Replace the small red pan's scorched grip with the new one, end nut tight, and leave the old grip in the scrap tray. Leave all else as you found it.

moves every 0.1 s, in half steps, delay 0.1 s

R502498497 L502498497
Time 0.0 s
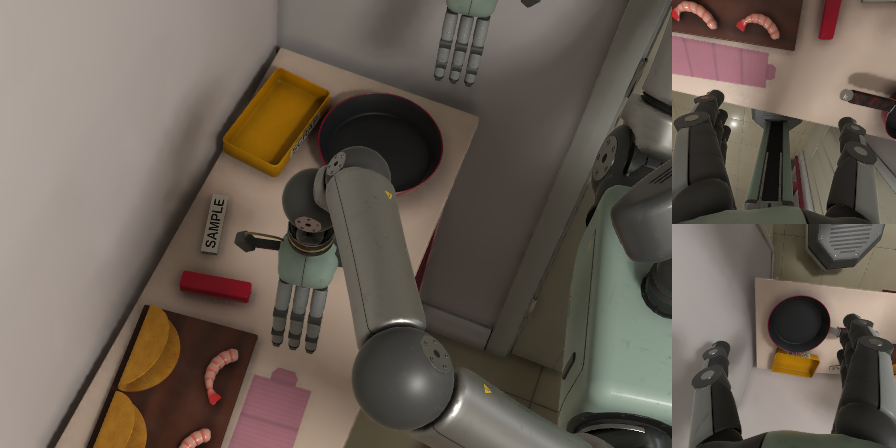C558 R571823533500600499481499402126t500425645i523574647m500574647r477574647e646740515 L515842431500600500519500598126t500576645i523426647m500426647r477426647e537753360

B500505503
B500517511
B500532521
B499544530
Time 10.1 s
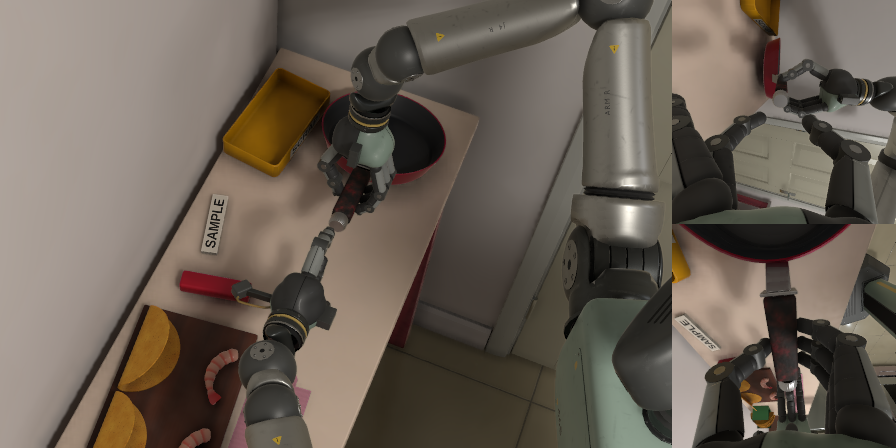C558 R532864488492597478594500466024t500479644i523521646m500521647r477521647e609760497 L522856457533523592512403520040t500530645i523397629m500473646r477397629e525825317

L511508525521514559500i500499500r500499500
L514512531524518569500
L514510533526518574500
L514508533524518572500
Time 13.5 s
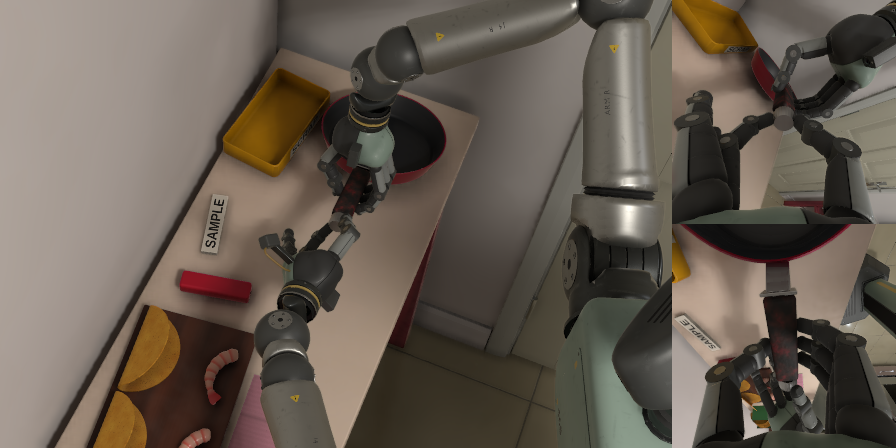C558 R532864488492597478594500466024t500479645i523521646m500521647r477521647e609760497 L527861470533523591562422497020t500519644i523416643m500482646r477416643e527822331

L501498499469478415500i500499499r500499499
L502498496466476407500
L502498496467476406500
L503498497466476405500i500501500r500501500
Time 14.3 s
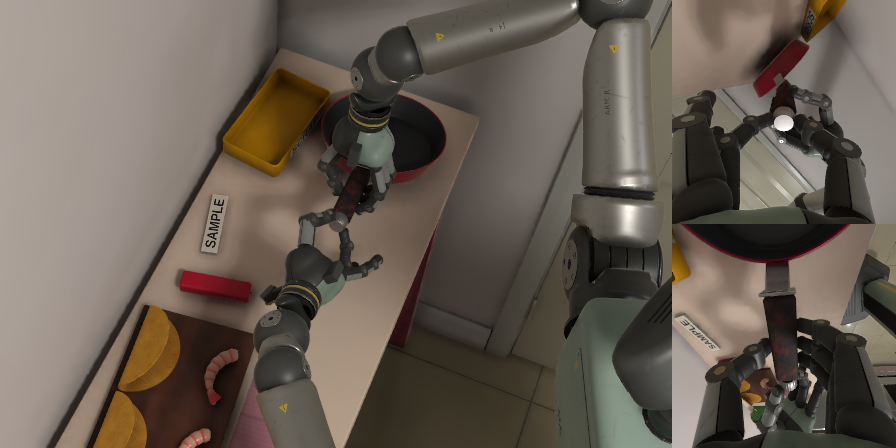C558 R532864488492597478594500466024t500479645i523521646m500521647r477521647e609760497 L526861470533523591433438540020t500519644i523419644m500482646r477419644e531837331

L503498497466474405500
L503496497467476403500
L503496497467476403500
L501498499466476405500
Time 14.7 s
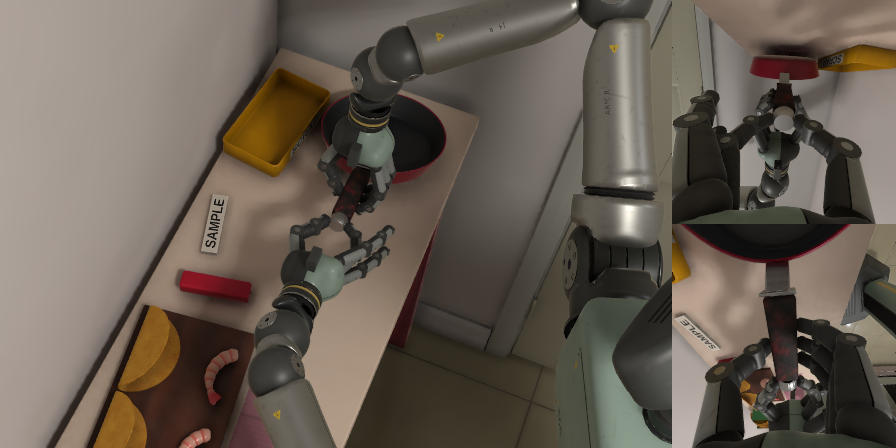C558 R532864488492597478594500466024t500479645i523521646m500521647r477521647e609760497 L526861470533523592406511531020t500519644i523422645m500482646r477422645e535844334

L501498499466476405500
L503498497466476407500
L503498497466476407500
L503498497467476406500e509506513
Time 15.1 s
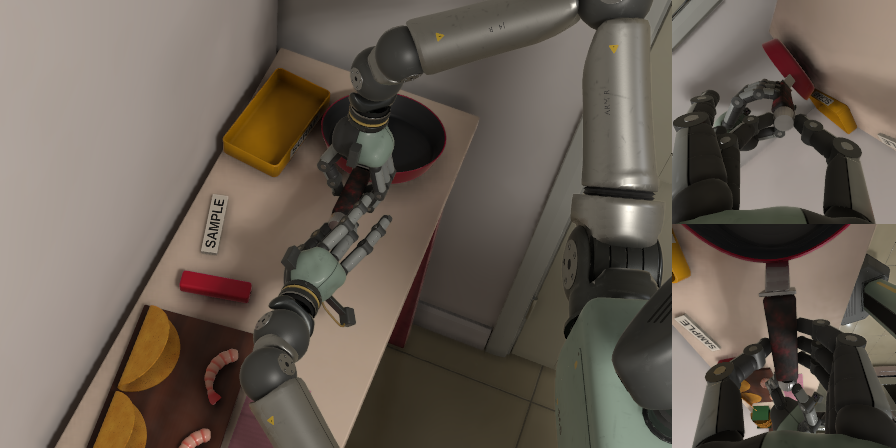C558 R532864488492597478594500466024t500479645i523521646m500521647r477521647e609760497 L526861470533523591436577504020t500519644i523422645m500482646r477422645e540849338

L503498497464474403500e503500506
L502496496464474403500e501498504
L502496496466474405500e500496503
L502498496466476405500e498494504
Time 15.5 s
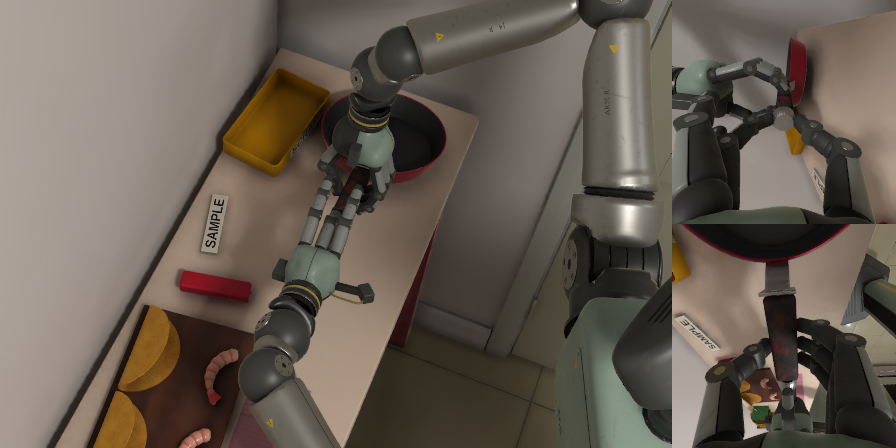C558 R532864488492597478594500466024t500479645i523521646m500521647r477521647e609760497 L526861470533523592506596474020t500519644i523422645m500482646r477422645e541851339

L502498496466476405500e498496504
L500498497466474405500e498496504
L503498497464474403500e500496506
L503498497466476402500e500496506
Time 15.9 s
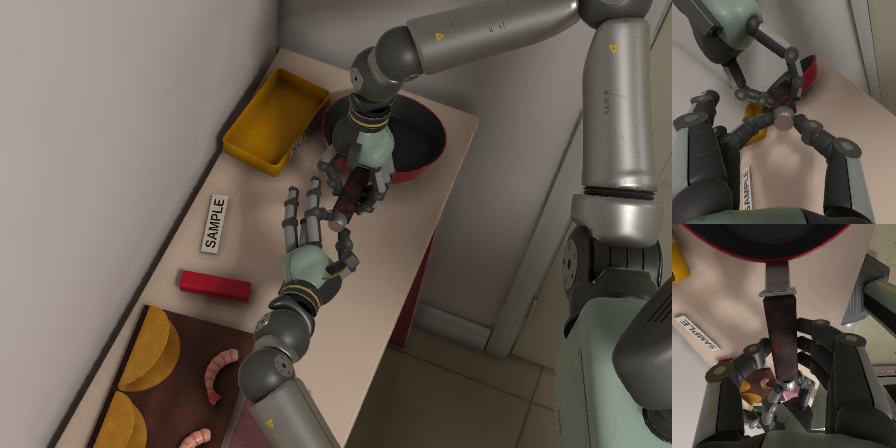C558 R532864488492597478594500466024t500479645i523521646m500521647r477521647e609760497 L526861470533523592571557460020t500519644i523422645m500482646r477422645e541851339

L503498497466476402500e500496506
L503498497466476405500e500494506
L503498497466476405500
L503498497468478410500e513504518
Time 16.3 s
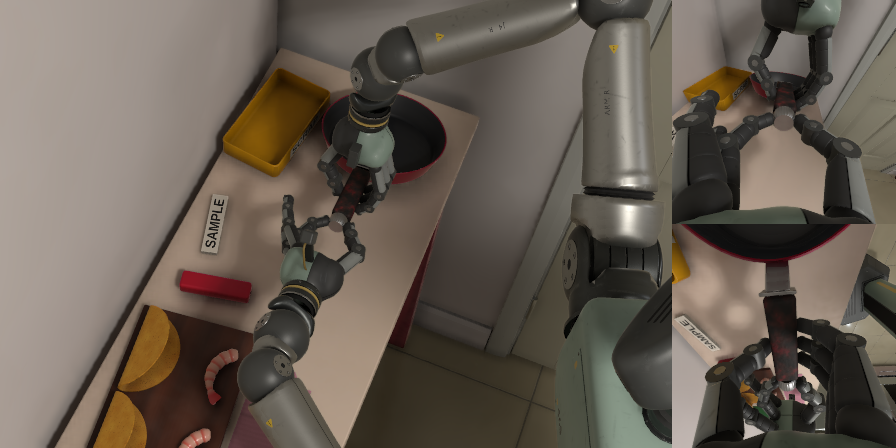C558 R532864488492597478594500466024t500479645i523521646m500521647r477521647e609760497 L526861470533523591594483470020t500519644i523422645m500482646r477422645e541851340

L503498497472480423500e504500507
L503496497480486448500
Rt500525489i500485494m500484494r500484494 L502498496491494475500
hold
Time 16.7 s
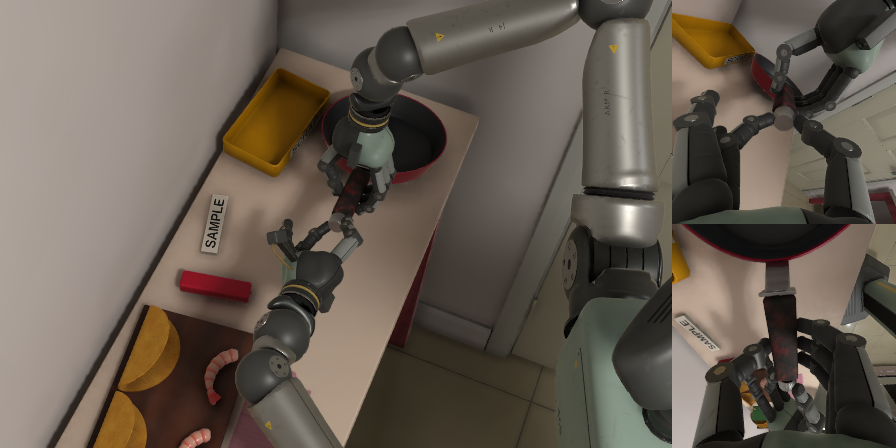C558 R532864488492597478594500466024t500479645i523521646m500521647r477521647e609760497 L526861470533523591576436489020t500519644i523422645m500482646r477422645e543852341

hold
hold
Lt500486495m500522491
L503498497501500504500t500499500m500501500
L503498497505502512500t500501500m500499500
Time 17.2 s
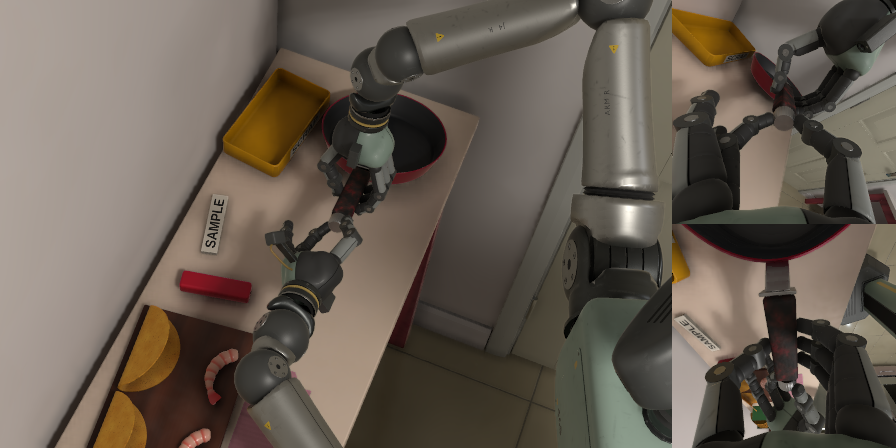C558 R532865488492597478594500466024t500478645i523520646m500520646r477521646e609760497 L526861470533523591576436489021t500520644i523422645m500482646r477422645e543852342

L503498497509506525500
L503496497518514551500t500500499
L503496497527520575500t500501500m500500499
L503498497530522588500t500504500m500497500e477476480
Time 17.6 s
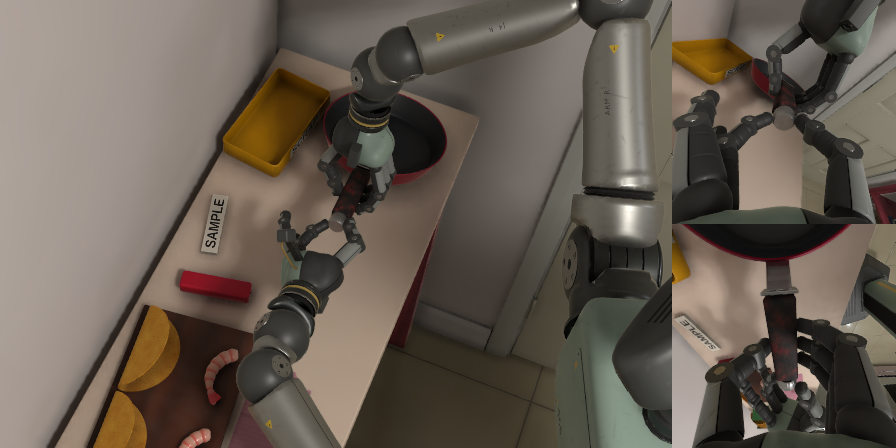C558 R532864488492597478594500466024t500479645i523520646m500520646r477521646e609760497 L526861470533523591590462477025t500522644i523422645m500479646r477422645e542852340

L502498496534524593500m500496500
L502496496536526597500m500497500
L503496497535526600500i500488494r500488494
L503496497536524597500t500501500i500484490m500499500r500484490
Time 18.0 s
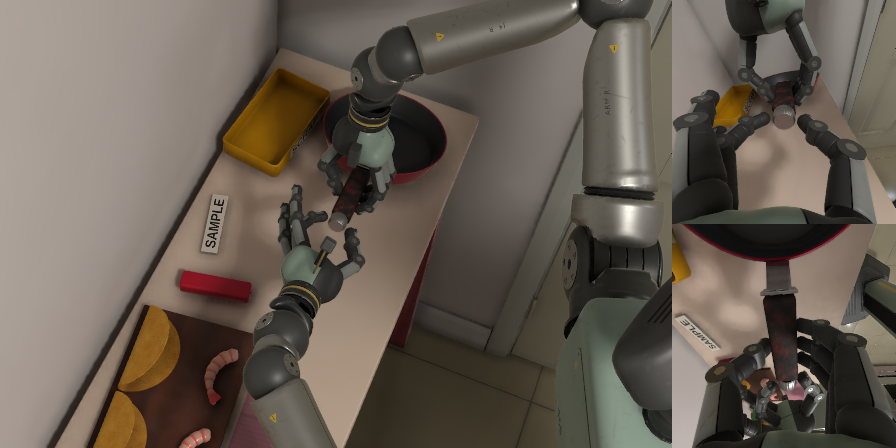C558 R532864488492597478594500466024t500478645i523520646m500520646r477521646e609760497 L526861470533523591584536460032t500525645i523421645m500476646r477421645e537847336

L503498497536524597500t500501500i500483489r500483489
L503498497536524597500i500487490r500487490e479464489
L502496496534524595500i500491493r500491493
L502496496533524597500
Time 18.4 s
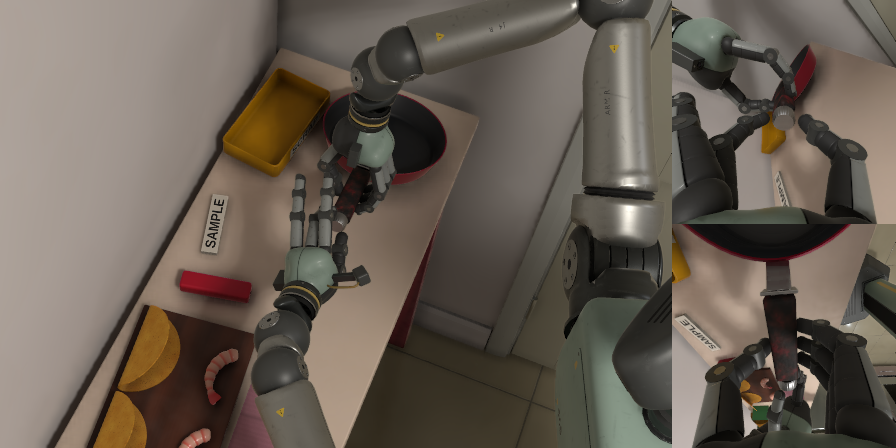C558 R532864488492597478594500466024t500478645i523520646m500520646r477521646e609760497 L526861470533523592526591468033t500526645i523402633m500475646r477402633e533841332

L503498497533524597500i500497497r500497497
L501498499535526600500
L503498497536526597500
L503496497537524598500
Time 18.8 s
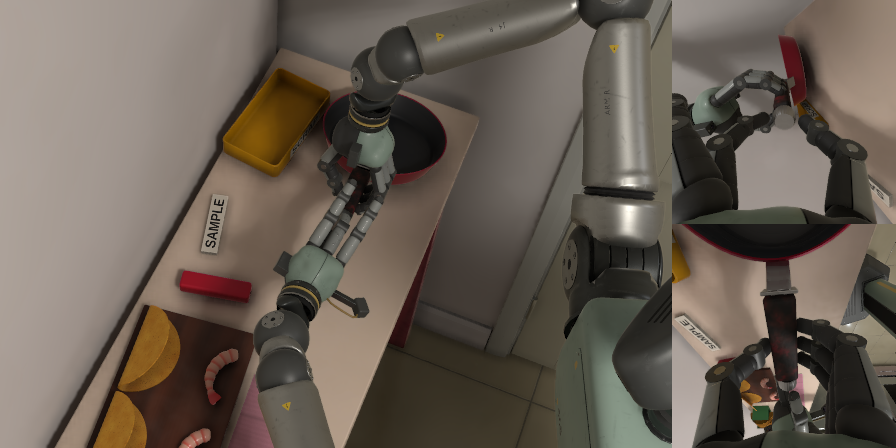C558 R532864488492597478594500466024t500478645i523520646m500520646r477521646e609760497 L526861470533523591452588495033t500526645i523398630m500475646r477398630e529833330

L503496497534524595500e493460504
L503496497534524598500
L501498499535524600500
L500498497536524597500
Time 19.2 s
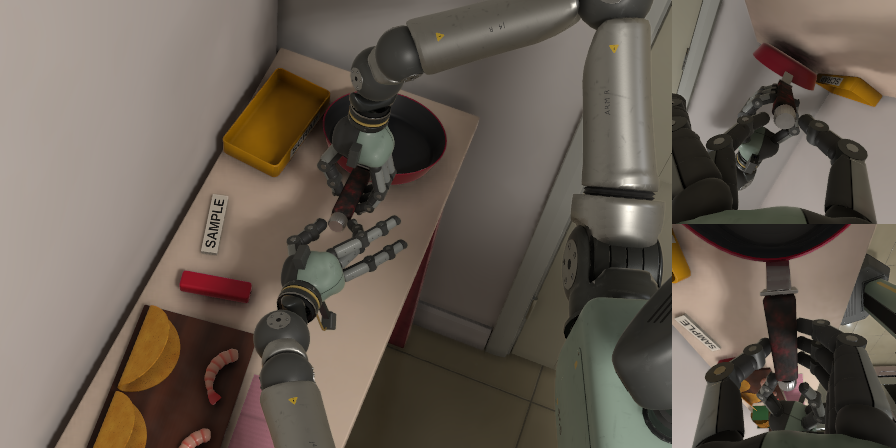C558 R532864488492597478594500466024t500478645i523520646m500520646r477521646e609760497 L526861470533523591408529526033t500526645i523398629m500475646r477398629e527824331

L502496496536524597500e499462517
L503496497536524597500
L504498499534524595500
L503498497534524598500e503478516
